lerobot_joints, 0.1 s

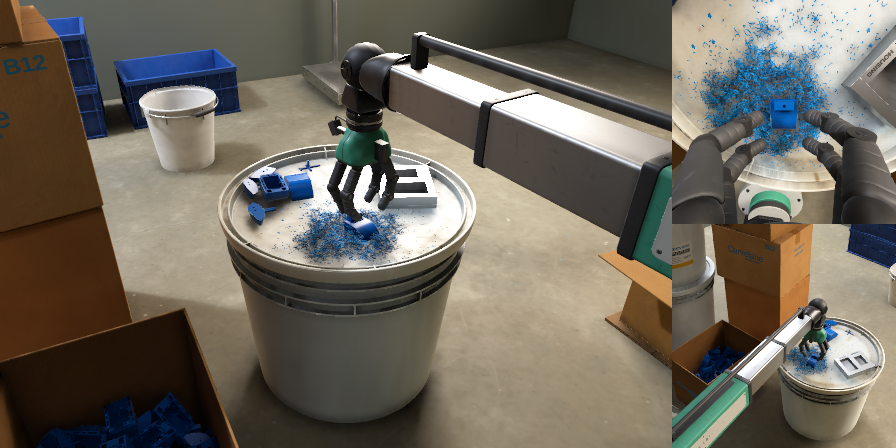R joints -8 180 168 0 -90 82, 870 117 467, 0 0 -100, 27 -96 0, 44, tips 18 -30 147, 18 30 146, -18 30 146, -18 -30 146. Torso joints 383. Camera 86 497 966, 78 -33 -53, -39 -92 -1
{"j1.pos": -8.1, "j2.pos": 180.2, "j3.pos": 167.6, "j4.pos": 0.1, "j5.pos": -90.0, "j6.pos": 82.4, "grip.pos": 35, "thumb_x.pos": 18.4, "thumb_y.pos": -29.8, "thumb_z.pos": 146.7, "index_x.pos": 18.4, "index_y.pos": 29.8, "index_z.pos": 146.3, "middle_x.pos": -18.4, "middle_y.pos": 29.8, "middle_z.pos": 146.3, "ring_x.pos": -18.4, "ring_y.pos": -29.8, "ring_z.pos": 146.3, "t1.pos": 383.2}

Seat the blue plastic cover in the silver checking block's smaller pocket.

{"j1.pos": -8.1, "j2.pos": 181.7, "j3.pos": 169.1, "j4.pos": 0.1, "j5.pos": -90.0, "j6.pos": 83.4, "grip.pos": 35, "thumb_x.pos": 18.4, "thumb_y.pos": -29.7, "thumb_z.pos": 147.1, "index_x.pos": 18.4, "index_y.pos": 29.6, "index_z.pos": 146.2, "middle_x.pos": -18.4, "middle_y.pos": 29.6, "middle_z.pos": 146.2, "ring_x.pos": -18.4, "ring_y.pos": -29.6, "ring_z.pos": 146.2, "t1.pos": 383.5}
